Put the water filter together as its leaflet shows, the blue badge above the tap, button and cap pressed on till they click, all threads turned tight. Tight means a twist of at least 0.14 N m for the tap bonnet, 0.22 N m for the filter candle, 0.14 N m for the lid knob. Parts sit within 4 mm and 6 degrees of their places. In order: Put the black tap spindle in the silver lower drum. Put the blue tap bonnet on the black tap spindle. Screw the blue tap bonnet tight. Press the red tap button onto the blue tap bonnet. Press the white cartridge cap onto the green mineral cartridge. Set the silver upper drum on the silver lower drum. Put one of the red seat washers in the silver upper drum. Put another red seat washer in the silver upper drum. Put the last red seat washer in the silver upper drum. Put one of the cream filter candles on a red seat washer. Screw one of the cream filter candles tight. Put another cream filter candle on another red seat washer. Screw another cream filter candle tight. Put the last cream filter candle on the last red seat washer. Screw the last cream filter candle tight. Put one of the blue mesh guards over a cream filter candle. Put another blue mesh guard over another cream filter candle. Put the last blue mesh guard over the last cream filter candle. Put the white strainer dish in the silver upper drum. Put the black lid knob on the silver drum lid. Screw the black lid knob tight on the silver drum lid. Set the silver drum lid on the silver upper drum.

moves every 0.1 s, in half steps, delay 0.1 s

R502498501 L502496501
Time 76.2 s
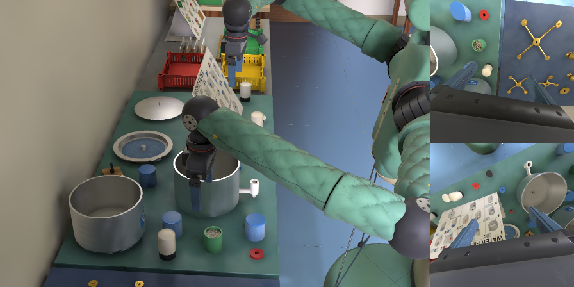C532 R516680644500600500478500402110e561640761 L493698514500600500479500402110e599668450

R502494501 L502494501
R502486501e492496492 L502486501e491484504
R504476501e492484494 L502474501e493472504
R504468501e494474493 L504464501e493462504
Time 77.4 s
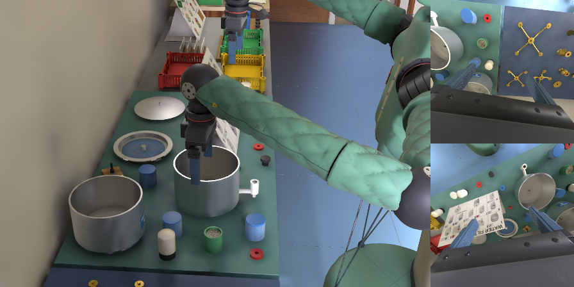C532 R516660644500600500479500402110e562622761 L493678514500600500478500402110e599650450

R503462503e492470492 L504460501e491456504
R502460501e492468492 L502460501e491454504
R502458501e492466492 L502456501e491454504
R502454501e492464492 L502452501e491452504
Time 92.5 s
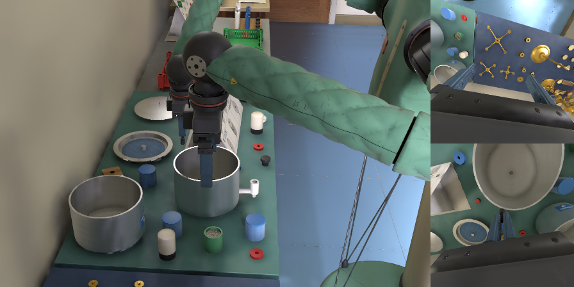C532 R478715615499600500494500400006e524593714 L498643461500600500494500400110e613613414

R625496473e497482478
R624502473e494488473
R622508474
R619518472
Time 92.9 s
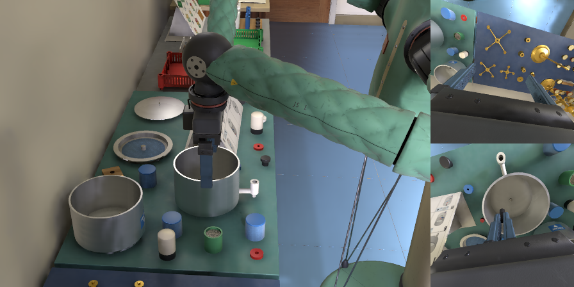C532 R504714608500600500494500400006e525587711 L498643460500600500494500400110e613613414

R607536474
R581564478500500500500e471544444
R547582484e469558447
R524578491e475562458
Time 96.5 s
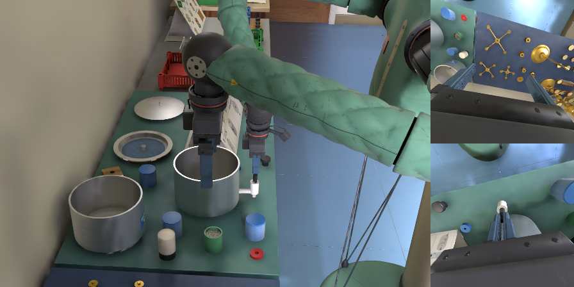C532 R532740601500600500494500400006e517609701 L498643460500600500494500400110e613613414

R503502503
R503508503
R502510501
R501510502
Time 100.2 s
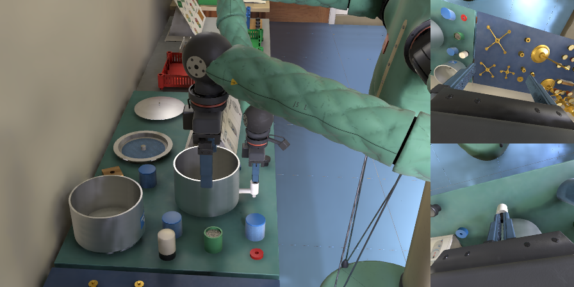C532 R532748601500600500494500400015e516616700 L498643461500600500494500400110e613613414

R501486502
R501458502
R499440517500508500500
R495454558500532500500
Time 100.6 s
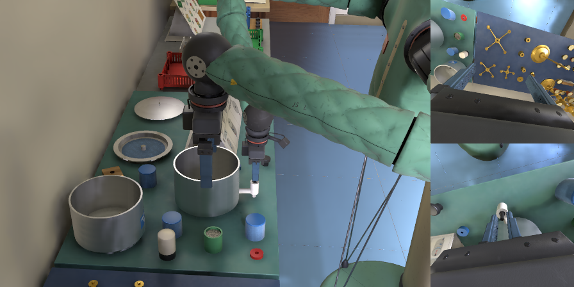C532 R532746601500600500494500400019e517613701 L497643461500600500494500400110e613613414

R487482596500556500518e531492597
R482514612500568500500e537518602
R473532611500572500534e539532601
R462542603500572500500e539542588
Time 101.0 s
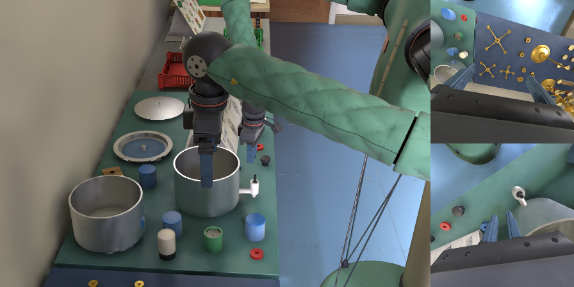C532 R530739615500600500465500406019e524610720 L498643461500600500494500400110e613613414

R454542595500570500500e543552587
R462550581500558500500e548592590
R471554563501542502500e551614579
R488556535501522502500e528590537
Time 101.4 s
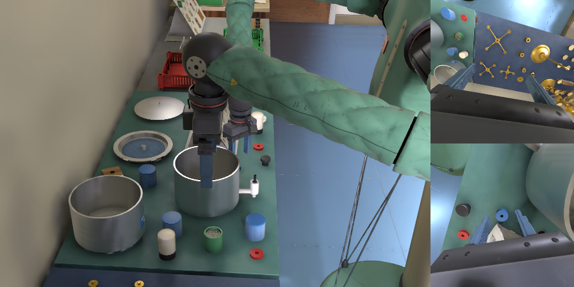C532 R520749638501600500420501440053e534622741 L497643460500600500494500400110e613613414

R497546511e502548499
R501524498e492522486
hold
hold
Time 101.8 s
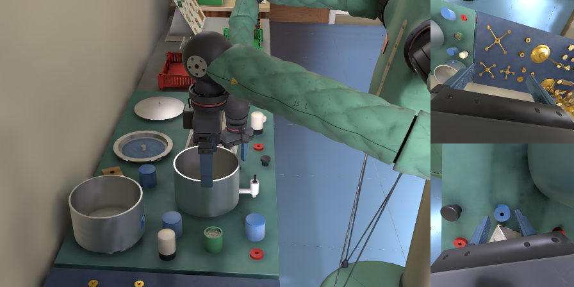C532 R518759643500600500414500448053e538635746 L498643461500600500494500400110e613613414

hold
hold
hold
hold
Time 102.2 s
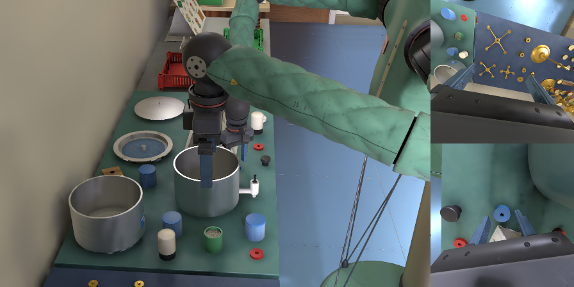C532 R518759642500600500415500448053e538635746 L498643461500600500494500400110e613613414

hold
R502498501
R501502504
R501508504
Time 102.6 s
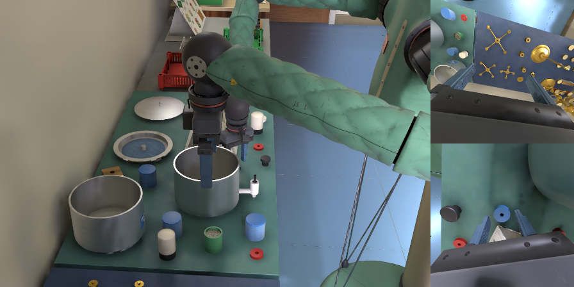C532 R518759642500600500415500448053e538635746 L497643461500600500494500400110e613613414

R503510503
R502510501
R502508501
R502508501
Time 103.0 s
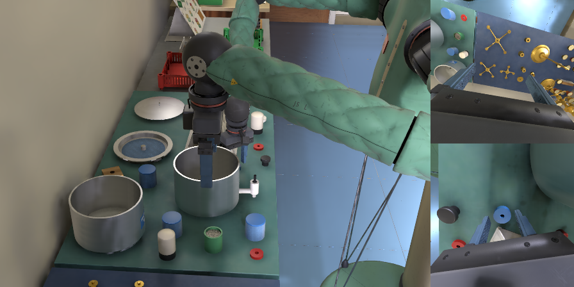C532 R518761643500600500415500448053e538636746 L498643461500600500494500400110e613613414

R501510502
R501510502
R502508501
hold
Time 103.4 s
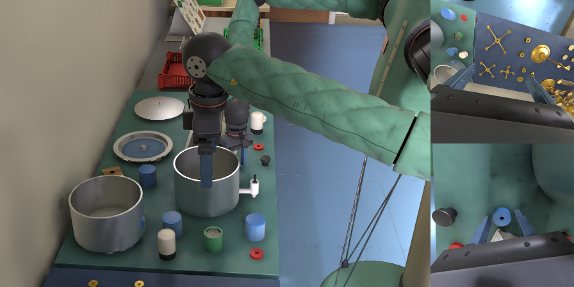C532 R518764643500600500415500448053e538638746 L498643461500600500494500400110e613613414

hold
hold
R501498502500498500460
R501498502500498500460
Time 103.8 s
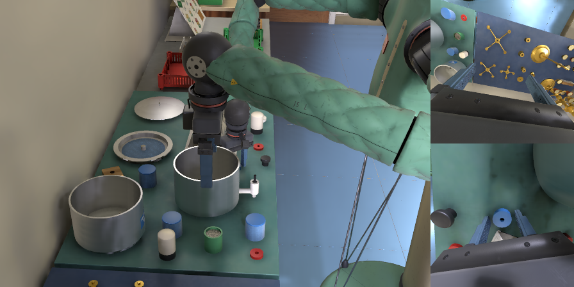C532 R518765643500600500415500448053e538639745 L498643461500600500494500400110e613613414

R502498501500500500460
hold
R502498501500500500490
R501498502500500500490
R501498502500500500490
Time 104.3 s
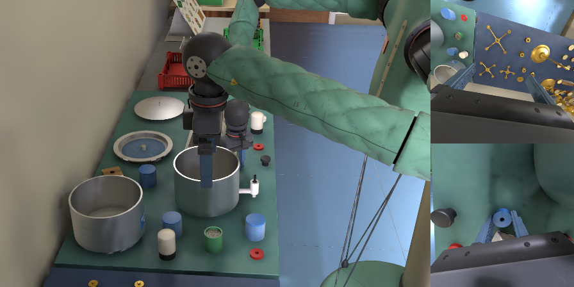C532 R518765643500600500415500448037e538639745 L498643461500600500494500400110e613613414

R502498501
hold
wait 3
R507464496500488500500
R517432487500470500500e489452491
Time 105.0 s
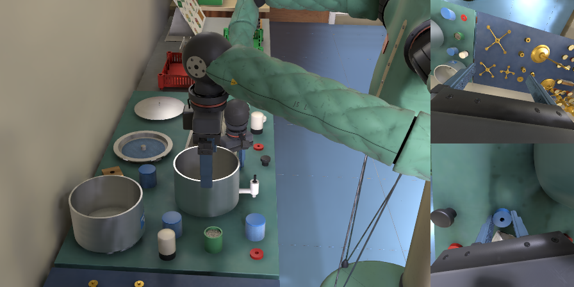C532 R518765643500600500415501447037e538639745 L498643461500600500494500400110e613613414

R527424471498442501500e480442475
R537430455500418500500e468440455
R535438443500408500500e461442441
R530446439500406500500e460448431
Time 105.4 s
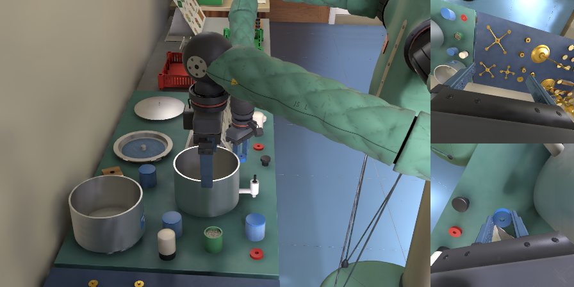C532 R523750636500600500442500418037e534627742 L498643461500600500494500400110e613613414

R526456436499406498500e458452425 Le489490503
R524462434499406498500e460456416
R521462431500406500500
R522472435500408500500
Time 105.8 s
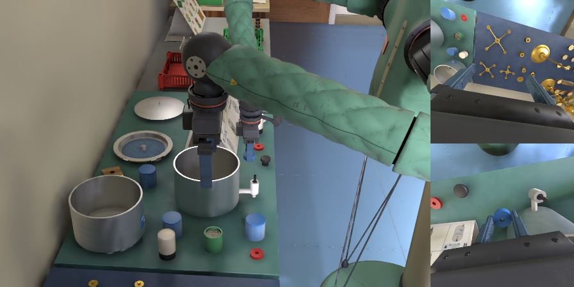C532 R528740622500600500509500400037e526614727 L497643461500600500494500400110e613613414

R517470432500406500500e469466418
R513478433500406500500e471468411
R507488439498410501500e476478415
R500496446498418501500
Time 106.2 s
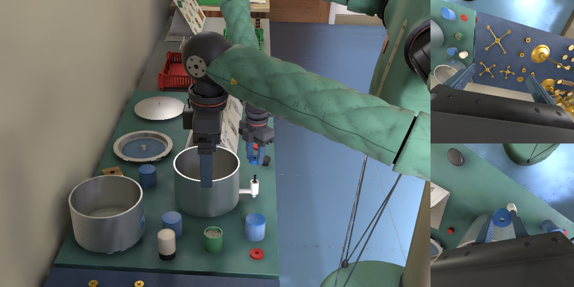C532 R532735607500600500571500430037e520606709 L498643461500600500494500400110e613613414

R495496457500434500500
R493496471500452500500
R496498487500474500500
hold
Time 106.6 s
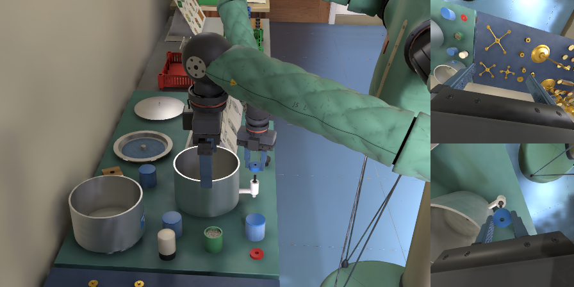C532 R531735598500600500596500473037e517603698 L497643460500600500494500400110e613613414

hold
hold
hold
hold
hold
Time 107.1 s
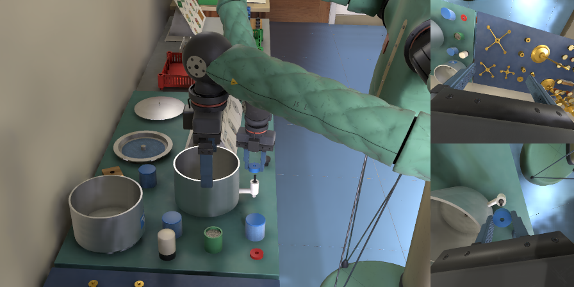C532 R531735597500600500597500477037e517604697 L498643461500600500494500400110e613613414

hold
hold
hold
R503496503
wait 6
R505514517500498500500
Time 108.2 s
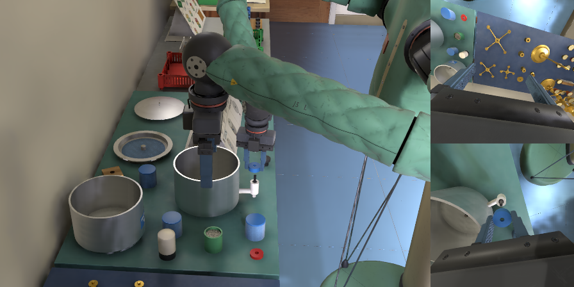C532 R531735597500600500597500476037e517603697 L498643461500600500494500400110e613613414

R509528529
R509530522
R504524507
R502514501
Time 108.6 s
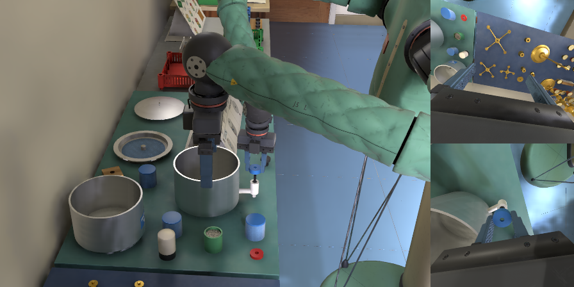C532 R532739601500600500597500477037e517607699 L498643461500600500494500400110e613613414

hold
hold
hold
hold
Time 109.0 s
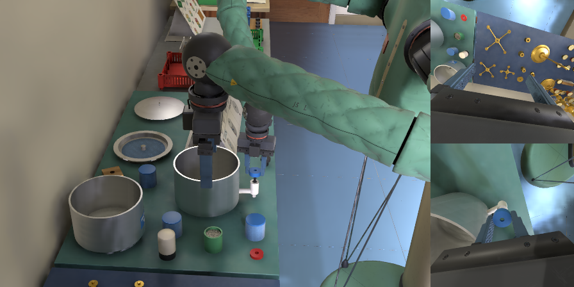C532 R532742601500600500597500477037e517608699 L498643460500600500494500400110e613613414

R501502502
R501508502
R502510501
R502508501
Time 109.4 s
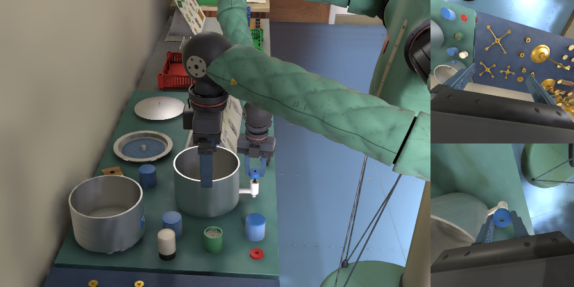C532 R532743601500600500597500477037e516609699 L498643461500600500494500400110e613613414

R502508501
R502510501
R502510501e496510487
R502508501
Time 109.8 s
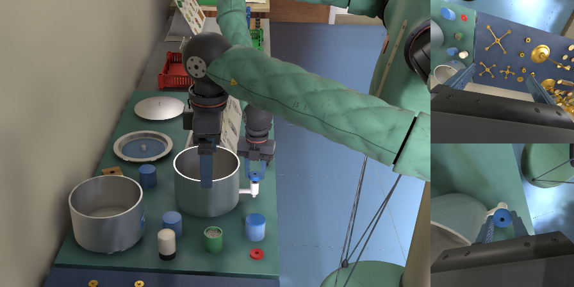C532 R532746601500600500597500477037e516611698 L498643461500600500494500400110e613613414

R502508501
R502510501
R501510502
R501508504
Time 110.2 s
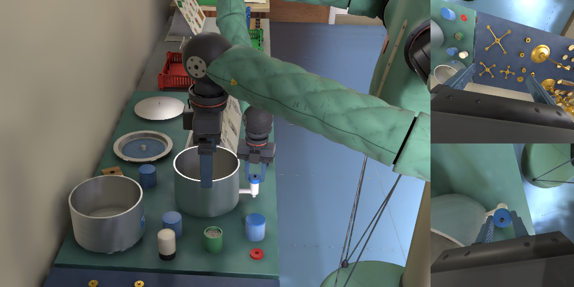C532 R532748601500600500597500477037e516612697 L498643461500600500494500400110e613613414

R503508503
R502510501
R502506501
R502498501
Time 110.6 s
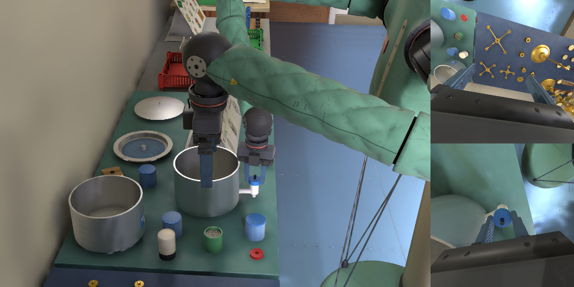C532 R532750601500600500597500477037e516614697 L498643461500600500494500400110e613613414

hold
hold
hold
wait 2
R502498501500544500500
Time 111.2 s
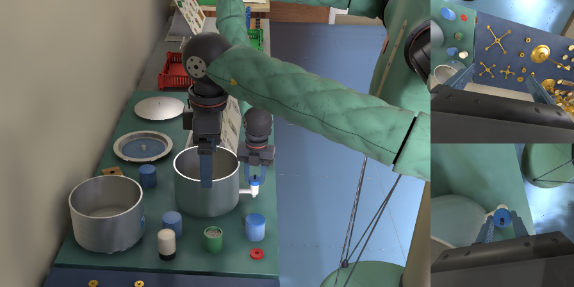C532 R532750601500600500597500477037e516614697 L497643461500600500494500400110e613613414

R502500501500588500500
R502500501498604501500
R502500501498606501500e506548525
R502500501500606500500
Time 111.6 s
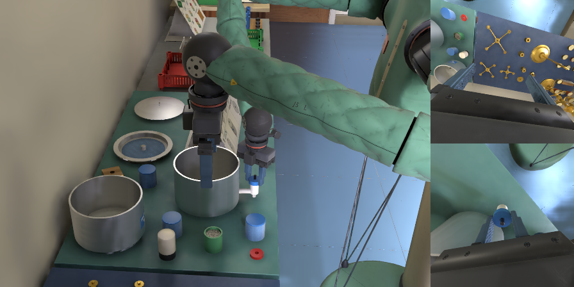C532 R532750601500600500574500433037e517621702 L497643461500600500494500400110e613613414

R502500501500606500500
R502500501500608500500
R502500501500604500500
R502500501500606500500e510550518
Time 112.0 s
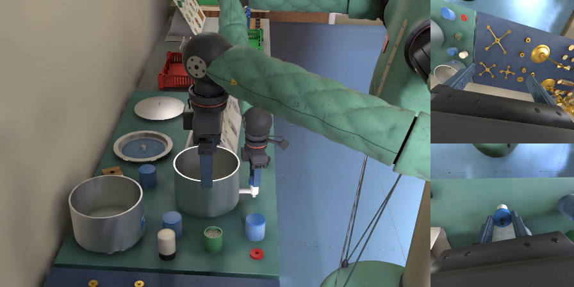C532 R532750601500600500505500400037e519630709 L498643460500600500494500400110e613613414

R502500501500606500500
R502500501500606500500
R502500501500608500500
R502500501500606500500e513550517
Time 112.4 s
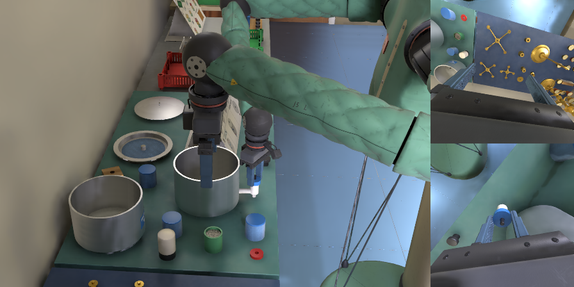C532 R532750601500600500433500426037e521641715 L498643461500600500494500400110e613613414

R502500501500604500500
R502500499500606500500
R502500499500604500500e516552512
R502500499500608500500
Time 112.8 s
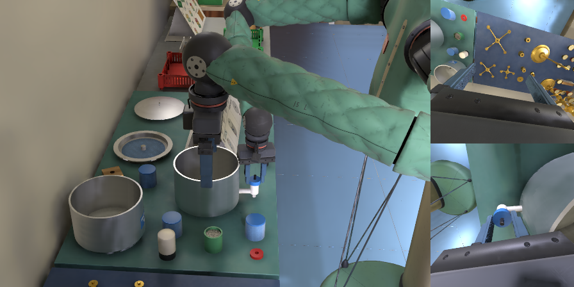C532 R532750601500600500400500495037e525651719 L498643461500600500494500400110e613613414

R502500499501608502500
R502500499499608502500
R502500499499604502500e521554506
R502500499500604500500
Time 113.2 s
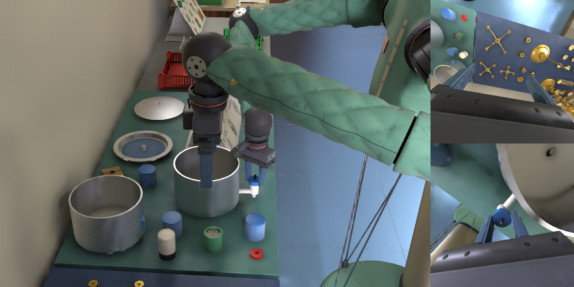C532 R532750601500600500420500561037e530663723 L498643461500600500494500400110e613613414

R502500499500604500500e521552502
R502500499501606502500
R502500499501606502500
R502500501500604500500e525554499
